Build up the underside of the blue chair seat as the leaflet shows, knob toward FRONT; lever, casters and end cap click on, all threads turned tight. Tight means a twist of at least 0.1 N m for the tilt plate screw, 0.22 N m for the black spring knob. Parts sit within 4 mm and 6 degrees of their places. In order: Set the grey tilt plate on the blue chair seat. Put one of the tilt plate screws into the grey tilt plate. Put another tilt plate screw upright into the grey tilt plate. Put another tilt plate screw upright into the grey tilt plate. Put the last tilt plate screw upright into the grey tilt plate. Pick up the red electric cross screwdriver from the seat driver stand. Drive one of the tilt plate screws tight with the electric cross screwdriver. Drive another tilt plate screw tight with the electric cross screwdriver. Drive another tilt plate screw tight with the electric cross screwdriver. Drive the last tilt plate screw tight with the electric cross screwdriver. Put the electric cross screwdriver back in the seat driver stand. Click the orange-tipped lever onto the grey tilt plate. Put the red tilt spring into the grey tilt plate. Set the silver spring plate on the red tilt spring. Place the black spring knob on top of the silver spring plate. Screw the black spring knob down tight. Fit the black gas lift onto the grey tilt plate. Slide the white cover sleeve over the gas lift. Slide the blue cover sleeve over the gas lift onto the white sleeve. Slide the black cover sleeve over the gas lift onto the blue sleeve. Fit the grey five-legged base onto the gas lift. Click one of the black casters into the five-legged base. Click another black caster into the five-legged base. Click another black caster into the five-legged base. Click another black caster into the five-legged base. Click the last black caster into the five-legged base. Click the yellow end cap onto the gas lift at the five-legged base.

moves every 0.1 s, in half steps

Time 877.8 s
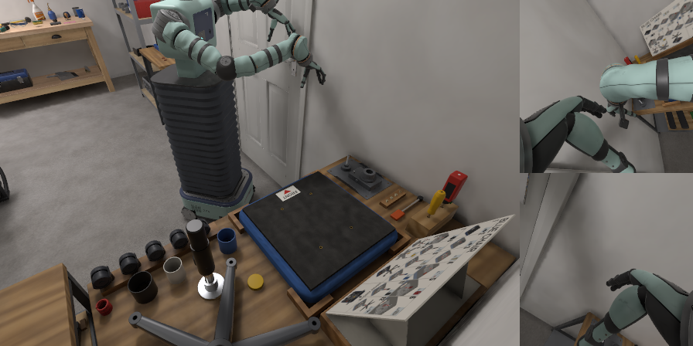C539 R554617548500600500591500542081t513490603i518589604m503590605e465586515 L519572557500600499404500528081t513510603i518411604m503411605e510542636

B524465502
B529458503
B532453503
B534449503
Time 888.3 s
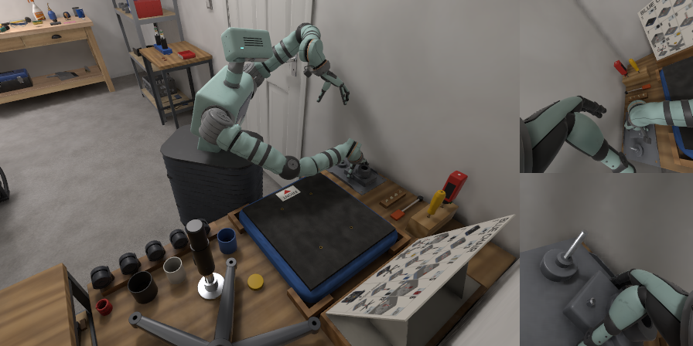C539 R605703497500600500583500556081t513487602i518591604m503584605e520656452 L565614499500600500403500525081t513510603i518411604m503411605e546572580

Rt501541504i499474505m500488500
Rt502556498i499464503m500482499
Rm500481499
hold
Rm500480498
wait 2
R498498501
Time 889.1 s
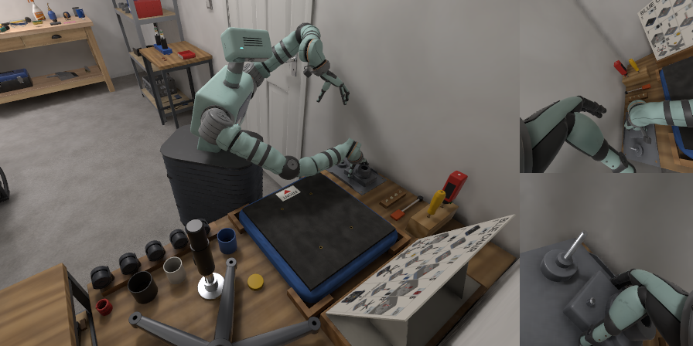C539 R605702497500600500583500556078t513494604i518585605m503583605e520656452 L564614499500600500403500525081t513510603i518411604m503411605e546572580

R500496500500498500500
R500488500
R499478502
R499464502
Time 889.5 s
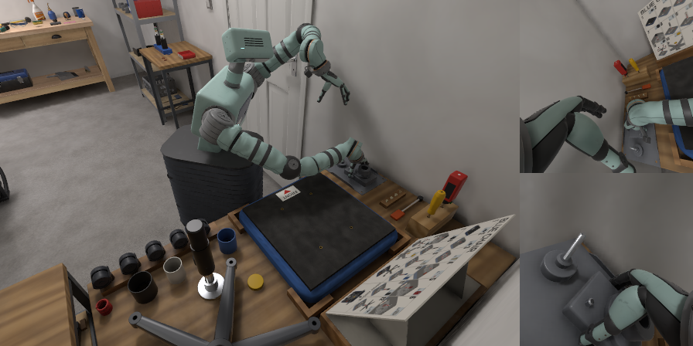C539 R605702497499600499583501556076t513495604i518585605m503583605e520656452 L565614499499600500403499525081t513510603i518411604m503411605e546572580

R498448501
R493436498
R485426492
R472422474
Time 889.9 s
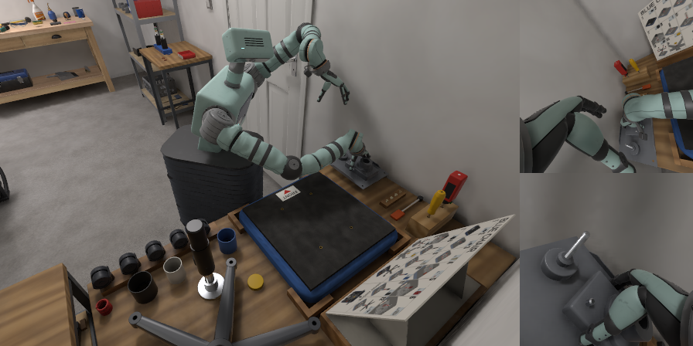C539 R604691496500600500583500556076t513495605i517585605m503583605e521653448 L565614499500600500403500525081t513510603i518411604m503411605e545572580

R462426452t501548496m500479498
R459434432498500501500e476484434
R460442420e471482431
R459452416e465486431
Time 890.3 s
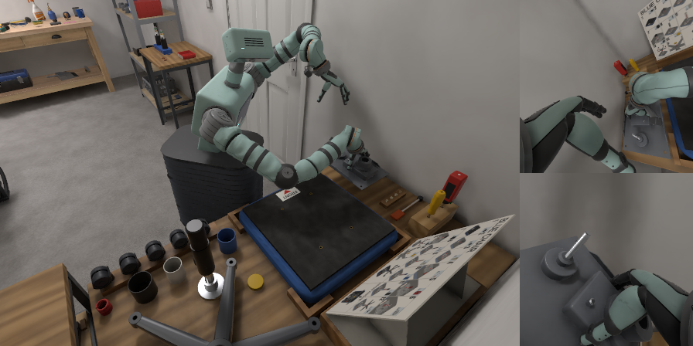C539 R595678480501600499583500556076t513495605i517585605m503583605e515650432 L565614498500600500403500525081t513510603i518411604m503411605e545572580

R454464415e457490433
R448472415e449492435
R444476416498502501500e444494437
R440480417e438494440
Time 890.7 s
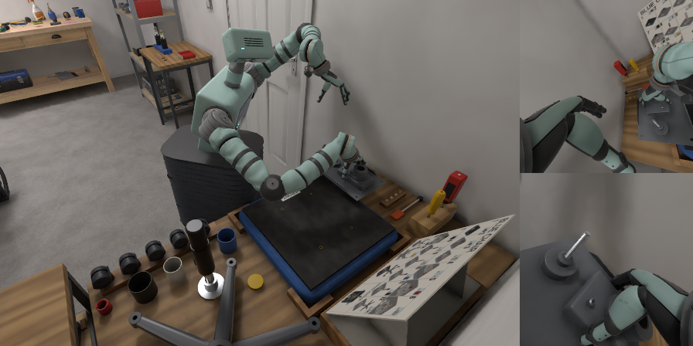C539 R584674461501600499583500556076t513495605i517585605m503583605e504649417 L565614498500600500403500525081t513510603i518411604m503411605e545572580

R437484420e433492444
R434488423t500547497m500479499e428490447
R430492426e425490452
R430494426e422488457
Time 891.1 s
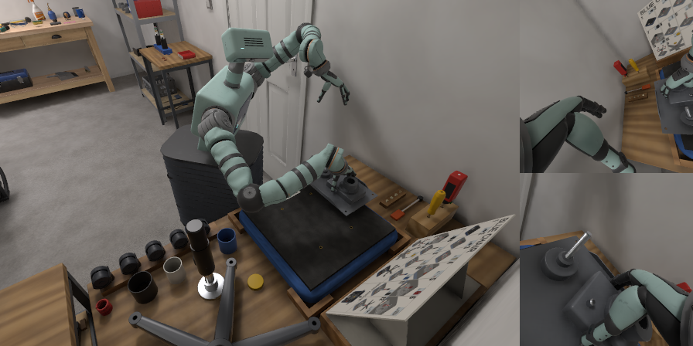C539 R569674444501600499583500556076t512495604i517585605m504583606e487647404 L565614498500600500403500525081t513510603i518411604m503411605e545572580

R429496428e419486462
R429498428e419484468
R429500428501502502500e418482472
R431502428e420480478
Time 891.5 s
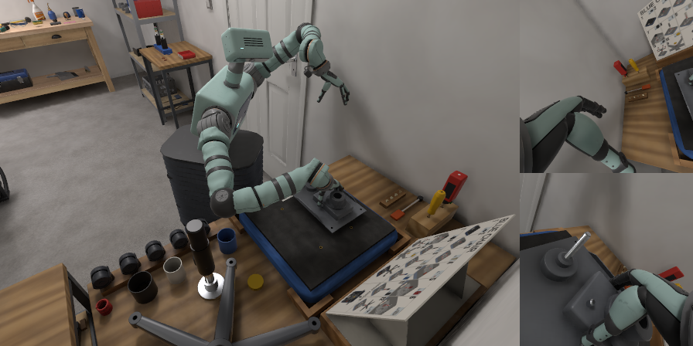C539 R554676427500600500584500555076t511495604i517585605m504583606e468644396 L565614498500600500403500525081t513510603i518411604m503411605e545572580

R434504431500500500500e428482486
R450502445e446486492
R467498463e470490496
R483494484t503547497i500470502e489496499
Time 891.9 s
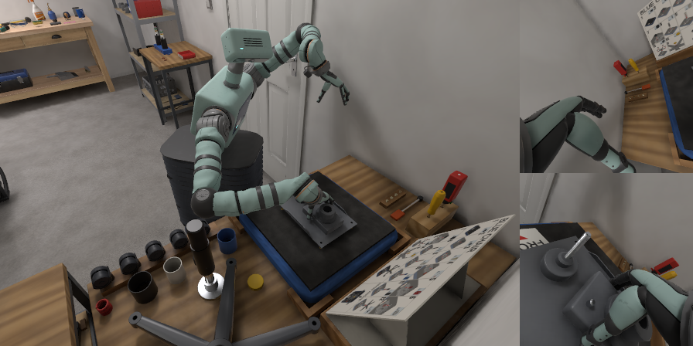C539 R545679417501600500583499555076t511495604i517584605m504583606e454641394 L564614498500600500403500525081t513510603i518411604m503411605e546572580

Re502498499
R498488501
hold
hold
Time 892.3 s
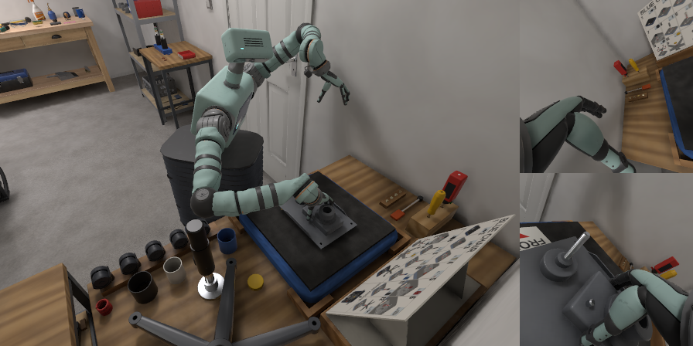C539 R545679416500600500583500555076t512495604i518585605m504583606e454640394 L565614498500600500403500525081t513510603i518411604m503411605e546572580

R499494502495502497500
R502502501491502496500
R501506502
R499504502
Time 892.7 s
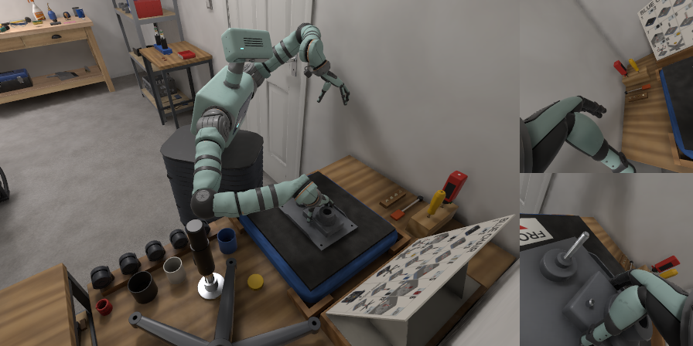C539 R545682415501600496584501554076t512495604i518585605m504583606e454642394 L565614498500600500403500525081t513510603i518411604m503411605e546572580

R497498503
hold
R497488503498500499500
hold
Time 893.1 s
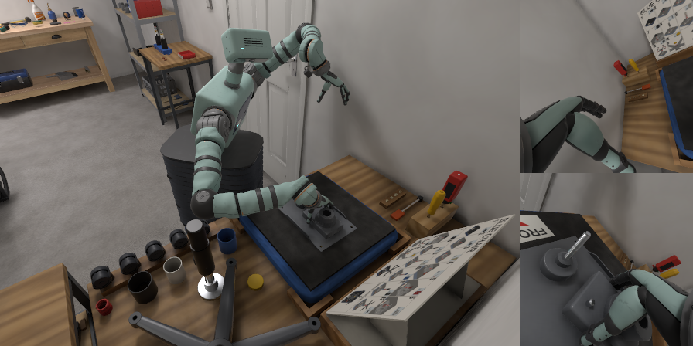C539 R545683415502600496584501554076t512495604i518585605m504583606e454643395 L565614498500600500403500525081t513510603i518411604m503411605e546572580

hold
Rt504547497
hold
R497486505
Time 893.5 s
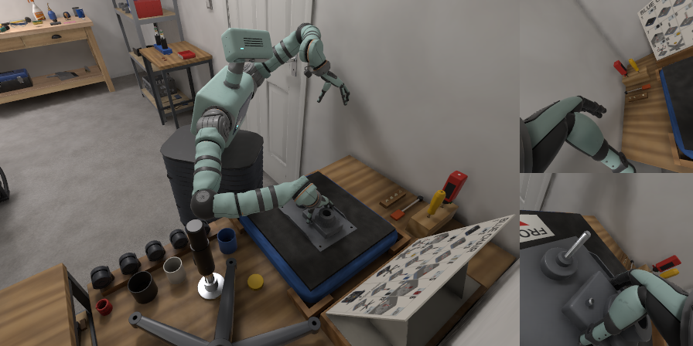C539 R545683415502600496584501554076t514495605i518585605m504582606e454643395 L565614498500600500403500525081t513510603i518411604m503411605e546572580

R498484507
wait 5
Rt501547497
hold
hold
hold
R499490502498498501500
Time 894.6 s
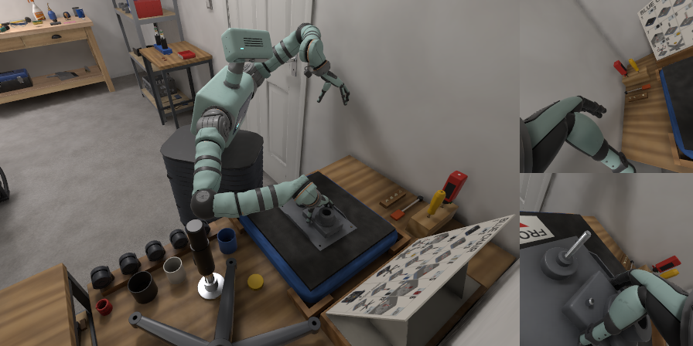C539 R545683416502600496584501555076t514495605i518585605m504582606e454642395 L565614498500600500403500525081t513510603i518411604m503411605e546572580

R498494501498494499500
R499496502t500547497
R499496502
R497496503
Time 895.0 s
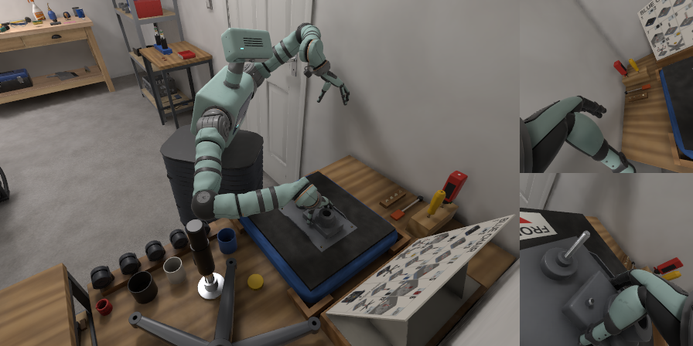C539 R546684415503600495582500557076t514495605i518585605m504582606e454644395 L565614498500600500403500525081t513510603i518411604m503411605e546572580

R497498503
hold
hold
R498492501
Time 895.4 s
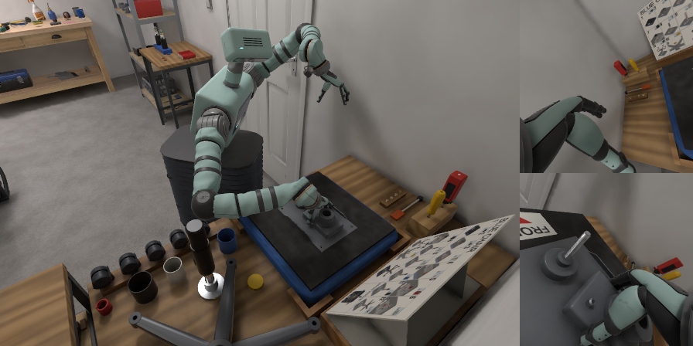C539 R546684415503600495582500557076t513495604i518585605m504582606e454644395 L565614498500600500403500525081t513510603i518411604m503411605e546572580

R499486502
R499480502
R499478502
R497478503
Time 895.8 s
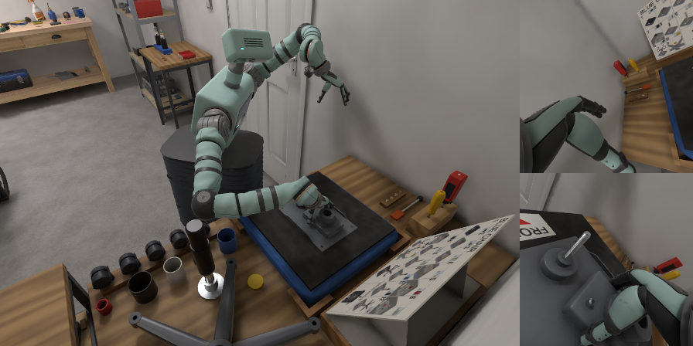C539 R546683415502600495582501557076t513495605i518584605m504582606e454643395 L565614498500600500403499525081t513510603i518411604m503411605e546572580

hold
hold
hold
hold
R499490504500502500500
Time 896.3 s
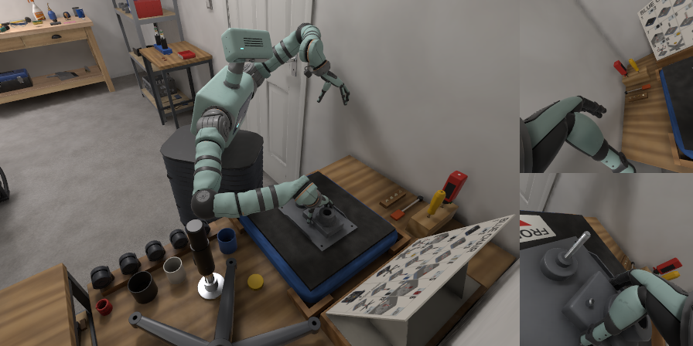C539 R546683415502600495582501557076t513495605i518584605m504582606e454642395 L565614498500600500403500525081t513510603i518411604m503411605e546572580

hold
R499490504
R497492503
R497494503
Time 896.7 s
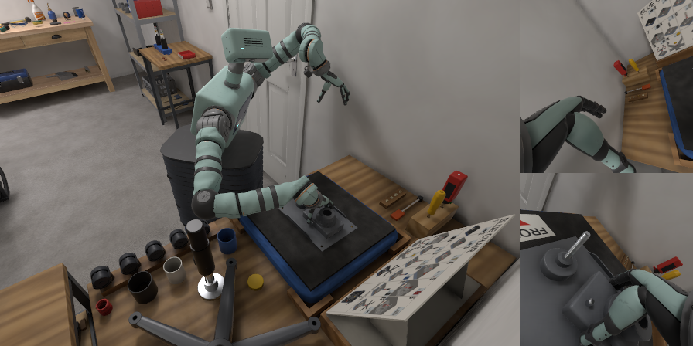C539 R546684415502600495583501556076t513495605i518584605m504582606e454643395 L565614498500600500403500525081t513510603i518411604m503411605e546572580

R497496503
R499498502
R499498502t500546497i499471502m500478498
hold
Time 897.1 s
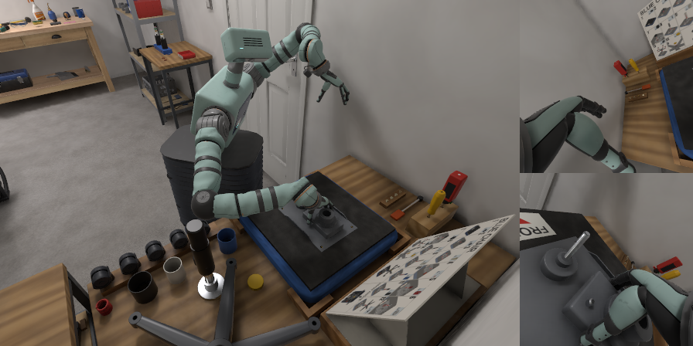C539 R546684415503600496583500556076t513495604i518585605m504582606e454644395 L564614498500600500403500525081t513510603i518411604m503411605e546572580

R499498502
hold
hold
R499492502
R499486502
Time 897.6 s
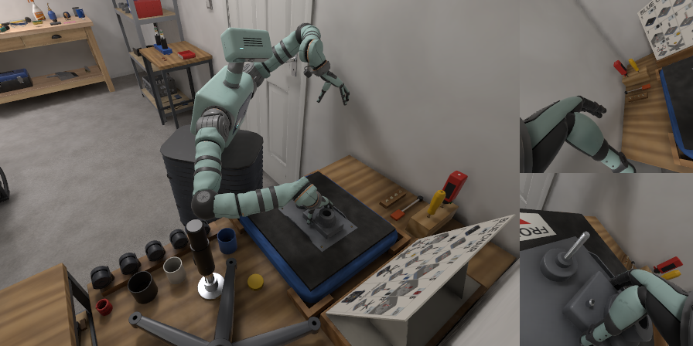C539 R546684416502600496583500556076t512495604i518585605m504582606e454644395 L565614498500600500403500525081t513510603i518411604m503411605e546572580

R499480502
R499476502
R497478503498500501500
hold
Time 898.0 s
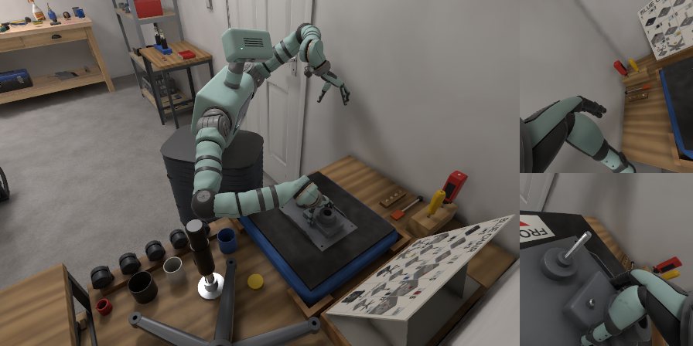C539 R546683415502600495583501556076t512495604i518584605m504582607e454642394 L565614498500600500403500525081t513510603i518411604m503411605e546572580

hold
hold
R499488504498502499500
R497490505t502545498
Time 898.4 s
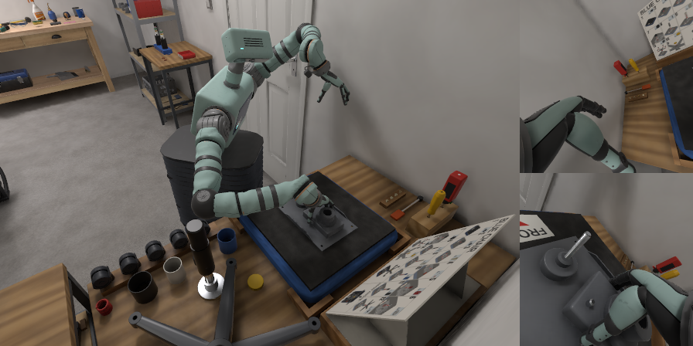C539 R546683416502600495583501555076t512495604i518584605m504582607e454642394 L565614498500600500403500525081t513510603i518411604m503411605e546572580

hold
R497490503499500498500
R499494502
R499498502
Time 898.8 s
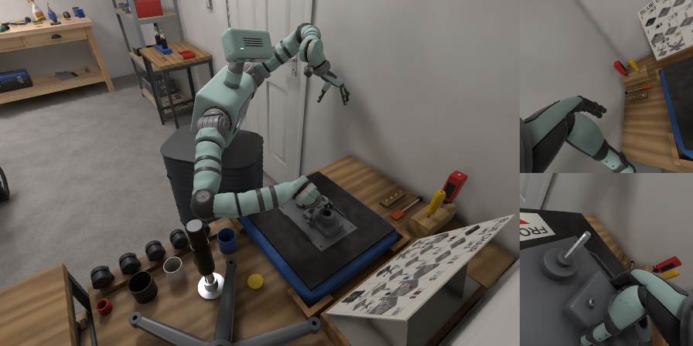C539 R546684415503600495583501555076t513494604i518584605m504582607e454643395 L565614498500600500403500525081t513510603i518411604m503411605e546572580

R497498503
R497498503
R497498503
hold
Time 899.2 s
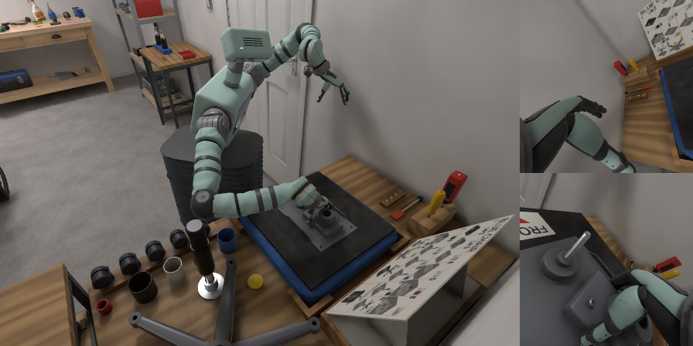C539 R546684416503600495584500555076t512494604i518584605m504582607e454643395 L564614498500600500403500525081t513510603i518411604m503411605e546572580

hold
Rt496498499i501508497m500515498
Rt494481491i502521490m500523494
Rt494478489i503522489m501525493
R499504502t497482490i502518489m500516494
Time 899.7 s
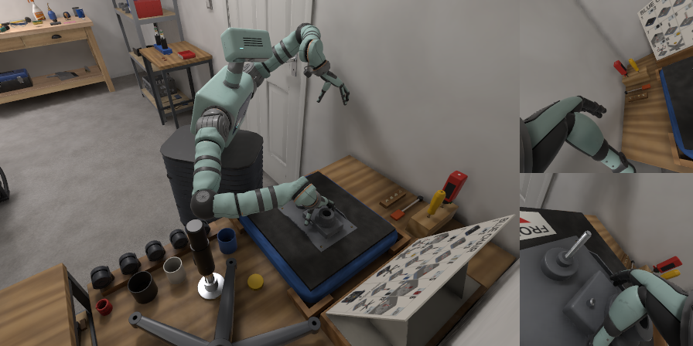C539 R546685416503600495583501555081t507476597i520605596m504606601e454643395 L565614498500600500403500525081t513510603i518411604m503411605e546572580

Rt500498499i500503498m500504499
Rt501507505i499495504m499497502
Rt501509505
Rt501506503i500497502
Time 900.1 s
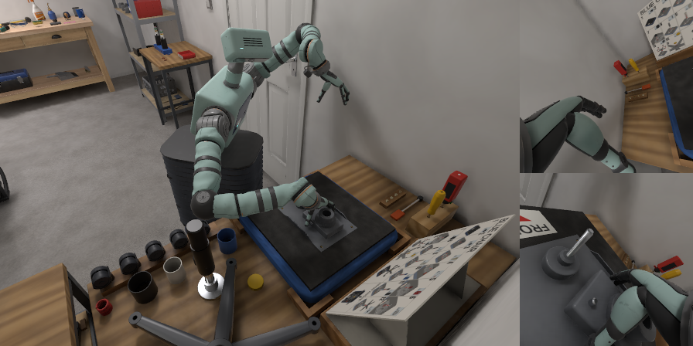C539 R545685416503600495583501555081t508482600i519602598m503605602e454644395 L565614498500600500403500525081t513510603i518411604m503411605e546572580

hold
Rm500499500
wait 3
R499490502
R499478502
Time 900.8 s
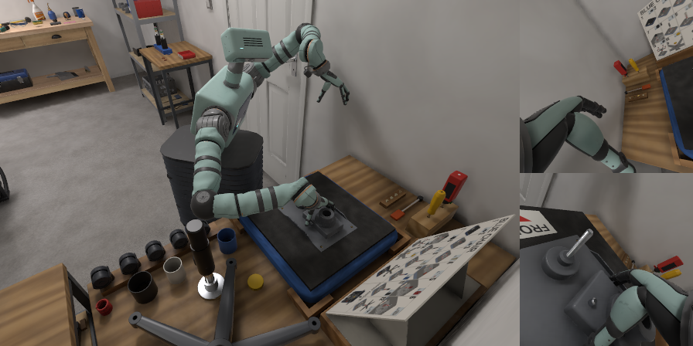C539 R545685416503600494583501555081t508484601i520601599m503604602e454644395 L565614498500600500403500525081t513510603i518411604m503411605e546572580

R499454502
R501432504
R506420515500496500500
R515422531502492501500
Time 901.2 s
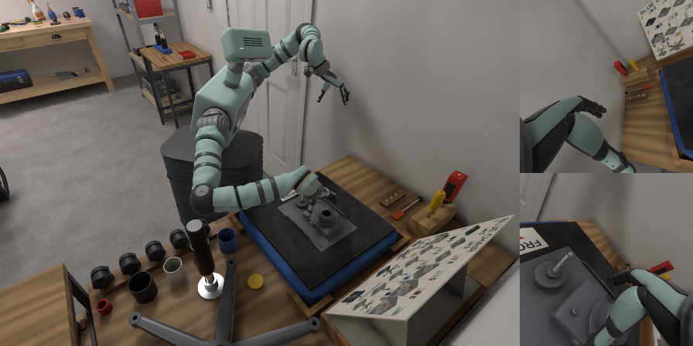C539 R546674416503600494583501555081t508484601i520601599m503604602e455636393 L565614498500600500403500525081t513510603i518411604m503411605e546572580

R530448556502484501500
R541476576502478501500
R548488584504478501500
R548490586505478503500
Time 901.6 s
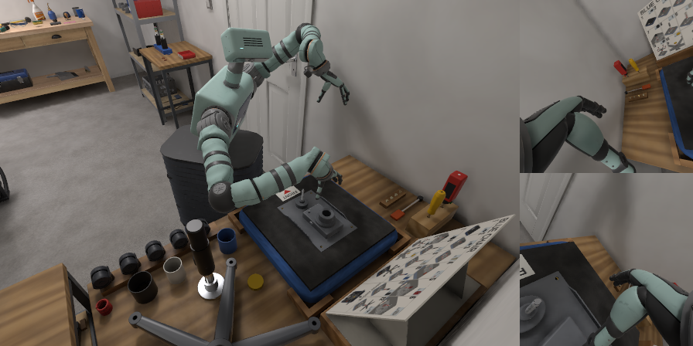C539 R553665430502600496575501566081t508484601i520601599m503604602e470637395 L565614498500600500403500525081t513510603i518411604m503411605e546572580

R546490585503476503500
R543488582502478501500
R532490564504482499500
R520494542502488499500
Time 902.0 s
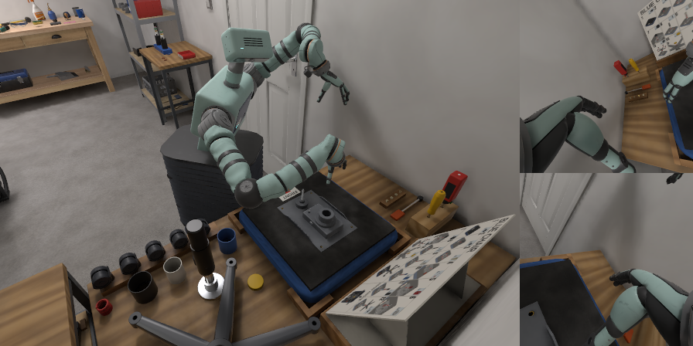C539 R564664449500600499562501579081t508484601i520601599m503604602e487640402 L565614499500600500403500525081t513510603i518411604m503411605e546572580

R510496520
R502496508
hold
hold
hold
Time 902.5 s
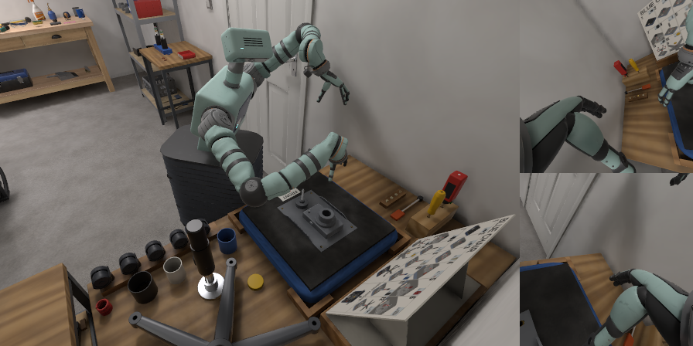C539 R566664452500600500560500580081t508484601i520601599m503604602e490640403 L564614498500600500403500525081t513510603i518411604m503411605e546572580

hold
R498496501
hold
R498498501
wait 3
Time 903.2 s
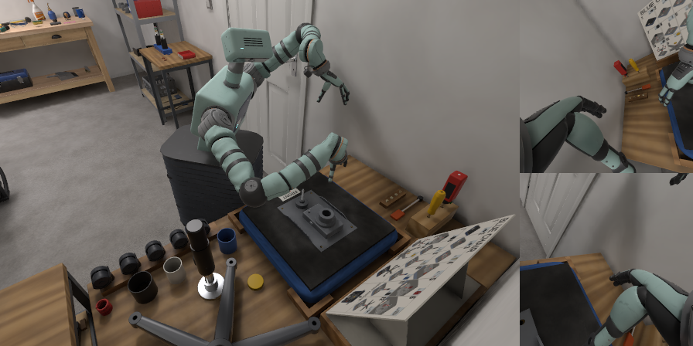C539 R565664451500600500560500580081t508484601i520601599m503604602e489640403 L565614498500600500403500525081t513510603i518411604m503411605e546572580

R499488502 L497490503e498494501
R499474502e498464501 L495476503498500499500e484468502
R497464503499500498500e494442500 L495466503e476452502
R497472503e495450503 L495472503500500500500e481458499
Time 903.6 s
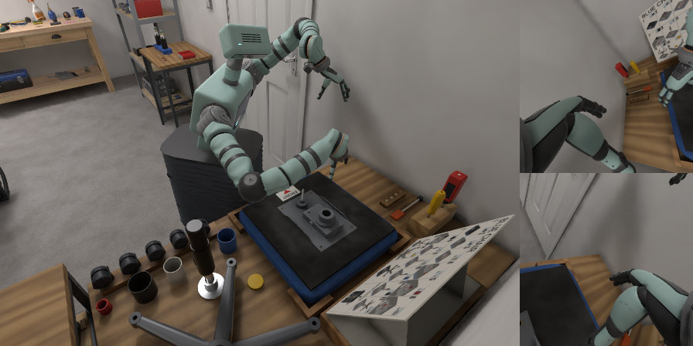C539 R566661451500600500560500580081t508484601i520601599m503604602e488633403 L564611498500600499403500525081t513510603i518411604m503411605e542565580

R499490502500500500500e499474504 L501490502e491480496
R500504500501500502500e503494503 Le501498496
hold
R501496502
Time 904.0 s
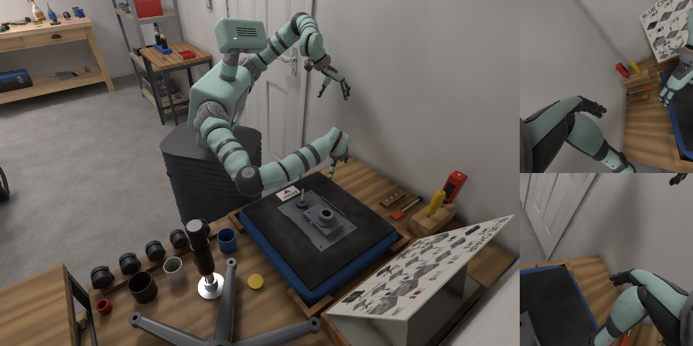C539 R566659451500600500560500580081t508484601i520601599m503604602e488629403 L565609498500600500403500525081t513510603i518411604m503411605e540562580

hold
L495494503
B500500496
B499500487
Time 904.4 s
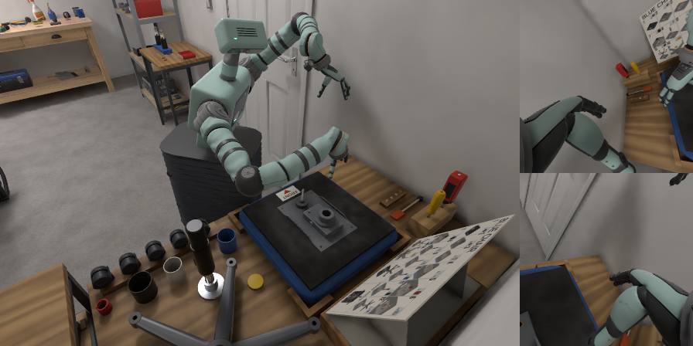C539 R565659451500600500560500580081t508484601i520601599m503604602e487629403 L564609498500600500403500525081t513510603i518411604m503411605e540562579

B498500476
R498496501 B498499466
B498499457
B497500449
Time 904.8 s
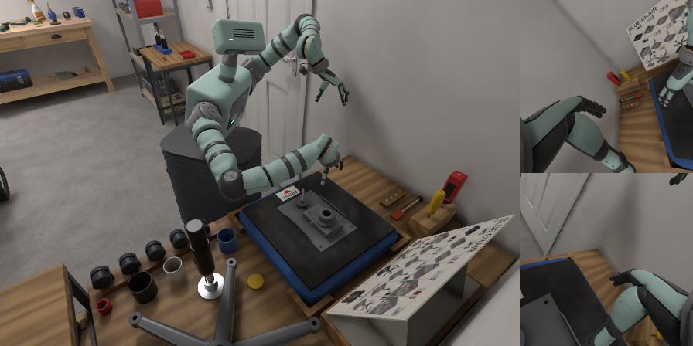C539 R555659438500600500568500573081t508484601i520601599m503604602e473629399 L559609485500600500406500535081t513510603i518411604m503411605e544562569

B496500441
B496499434
B496499429
B496499426
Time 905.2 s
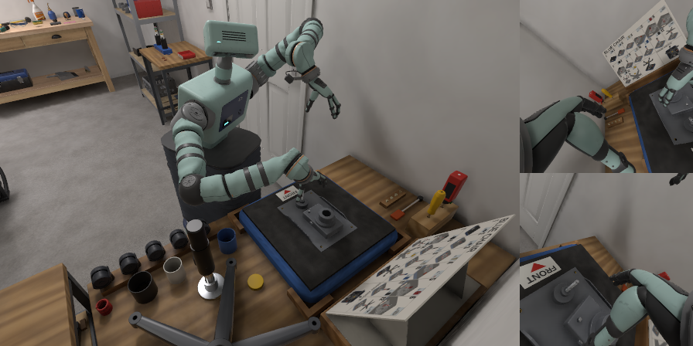C539 R532659417500600500581500558081t508484601i520601599m503604602e444629395 L546609463500600500415500553081t513510603i518411604m503411605e547562548

B496500423
B496500423
B495499424
B495499427
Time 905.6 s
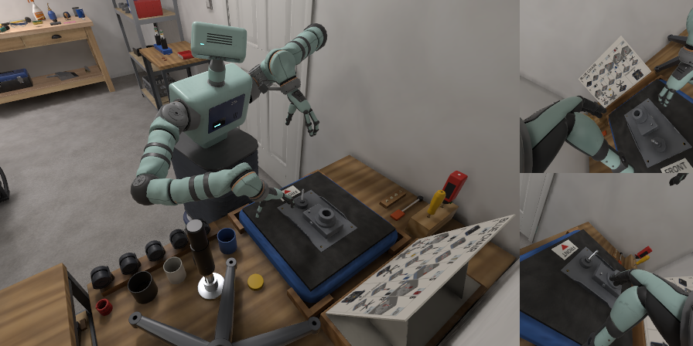C539 R505659400500600500592500540081t508484601i520601599m503604602e409629398 L527609442500600500428500569081t513510603i518411604m503411605e545562522

B496499430
B497499435
B497500443
L503498503 B497500451
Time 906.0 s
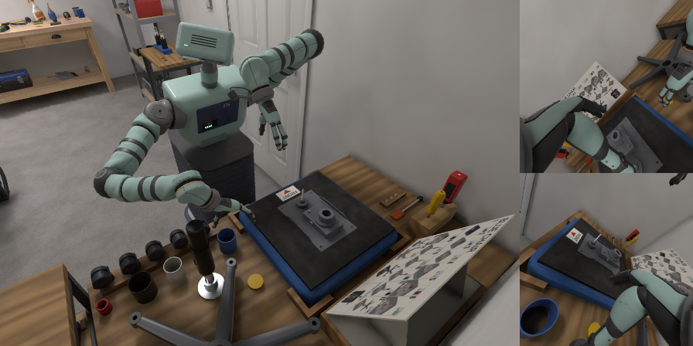C539 R473659389500600500598500520081t508484601i520601599m503604602e381629407 L504609425500600500444500583081t513510603i518411604m503411605e539562501

B497500459
B498500468
B499499479
B499499489
